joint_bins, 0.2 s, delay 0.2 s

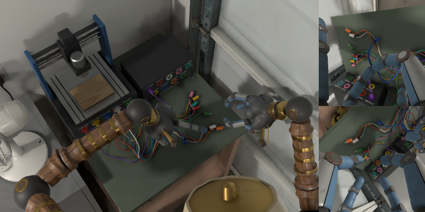R joints 45 28 -40 122 54 -103 -12, 674 -186 1036, 41 54 -73, 61 44 66, 62, tips 0 -41 179, 41 0 179, 0 41 179, -41 0 179. L joints 46 66 -85 115 68 -77 47, 667 48 984, 21 -39 -89, -92 24 -32, 0, tips 0 14 160, 130 0 171, 0 -3 161, -122 0 175. Torso joints 354. Base. Camera 4 114 2301, 50 -2 -87, -9 -100 -3

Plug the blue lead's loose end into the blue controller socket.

128 128 128 128 128 128 128 81 128 128 128 128 128 128 128 128 128 128 128 128 130 128 132 133 128 128 132 0 128 128 128 128 128 128 128 128 128 128 128 128 128 128 128 128
